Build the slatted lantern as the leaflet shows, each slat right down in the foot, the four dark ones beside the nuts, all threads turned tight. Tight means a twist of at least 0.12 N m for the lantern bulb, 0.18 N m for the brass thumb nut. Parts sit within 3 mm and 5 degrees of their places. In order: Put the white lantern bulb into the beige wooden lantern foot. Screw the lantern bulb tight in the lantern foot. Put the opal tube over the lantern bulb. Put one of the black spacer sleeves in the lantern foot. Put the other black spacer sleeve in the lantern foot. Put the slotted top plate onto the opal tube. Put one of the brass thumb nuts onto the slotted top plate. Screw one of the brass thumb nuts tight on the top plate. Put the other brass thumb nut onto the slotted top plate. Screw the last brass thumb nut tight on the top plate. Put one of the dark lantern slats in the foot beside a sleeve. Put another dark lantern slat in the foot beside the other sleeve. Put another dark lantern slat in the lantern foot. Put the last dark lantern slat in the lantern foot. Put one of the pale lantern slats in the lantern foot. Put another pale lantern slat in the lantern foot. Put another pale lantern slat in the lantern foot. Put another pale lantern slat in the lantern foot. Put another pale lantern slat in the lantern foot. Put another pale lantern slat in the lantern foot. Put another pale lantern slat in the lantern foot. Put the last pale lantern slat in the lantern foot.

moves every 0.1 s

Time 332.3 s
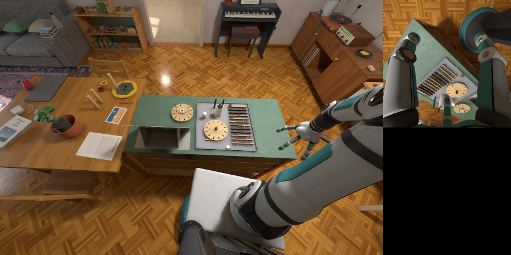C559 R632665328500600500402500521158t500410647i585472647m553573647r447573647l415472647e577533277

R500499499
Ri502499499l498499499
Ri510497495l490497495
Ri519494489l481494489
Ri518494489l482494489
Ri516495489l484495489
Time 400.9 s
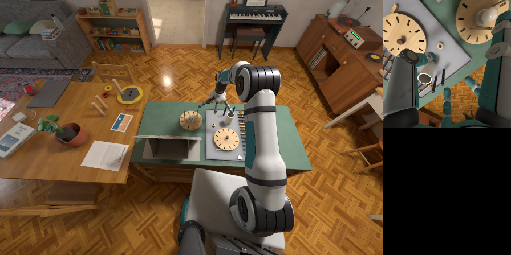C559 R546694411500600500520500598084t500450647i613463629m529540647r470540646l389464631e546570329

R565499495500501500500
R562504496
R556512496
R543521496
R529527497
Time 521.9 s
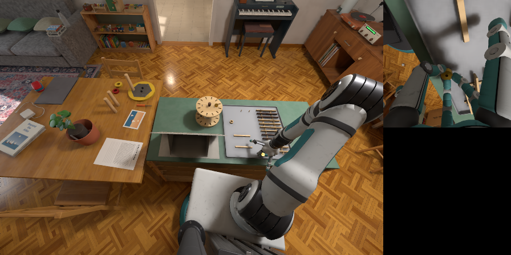C559 R617720332500600500596500528020t500483646i605466636m510514646r489515647l397466638e596563307

R500451500500495500500i494502504
R500441500500494500500i494502504l503501502
R500436500500493500500t500512494i494502504m493492495r507490494
R500434499500492501500t500513493i493502504m492491494r508489493
R497438501500491501500t500515492i494502504m491490493r509488492l501500501
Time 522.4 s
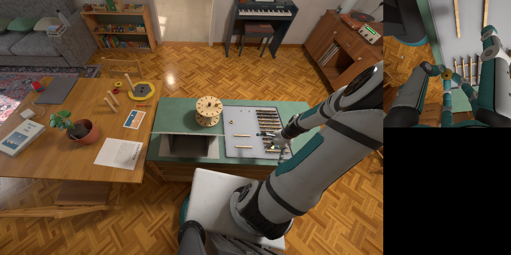C559 R617687333500600500592500540019t500483646i595469642m510514646r489515647l401468640e583542291

R491444503499490500500l502501501
R480456509499486500500i496501502
R465472517500482501500t500514492i499500500l501500501
R453487523500478501500l503501501
R445495526500475500500i499500500
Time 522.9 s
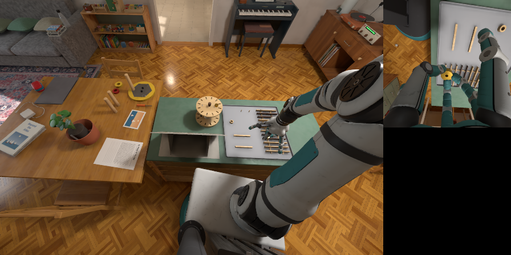C559 R600671341500600500574500567019t500483646i592470644m510514646r489515647l404469642e568533282

R442499527500474500500i498501501l501500501
R441500527500474501500i497501501l504501502
R441500528500474501500
R441499528500474501500l500500499
R443500530500474501500l501500500
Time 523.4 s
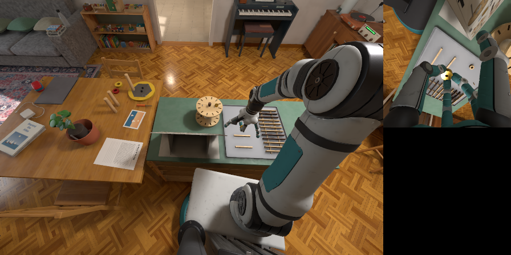C559 R568671356501600499534501594019t500483646i589471645m510514646r489515647l407470644e557533288

R447500534501474501500l502501501
R451500540501473501500
R455499546501473501500
R458500549500474501500
R460500550500474501500
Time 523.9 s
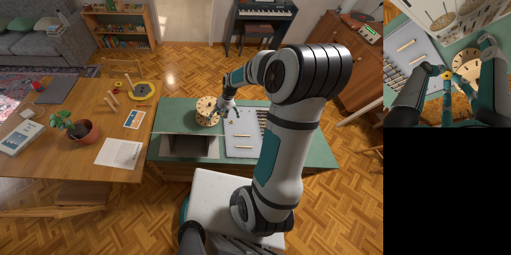C559 R543671380501600499485501599019t500483646i589471645m510514646r489515647l410471645e548541302

R461499551501474501500
R461499550501474501500t500513493m492491494r508489493l501500500
R462501549501475501500t500514492m492490493r509488492
R464504547501476501500
R470509538501479501500
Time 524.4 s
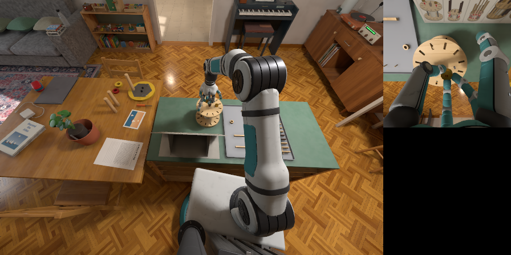C559 R523673407500600499441501581019t500483646i589471645m510514646r489515647l411471645e539557319

R479516526501484501500
R489519514501490501500
R496517505501495500500
R500512500t500512493m493492494r508490493
R501506498t500510495m494494496r507491495
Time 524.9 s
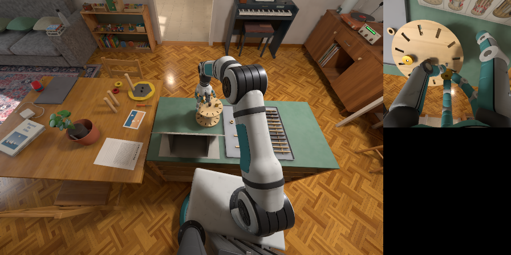C559 R518681413500600500431501572019t500483646i589471645m510514646r489515647l411471645e535568326

R501502499
hold
Rr507491494
hold
hold
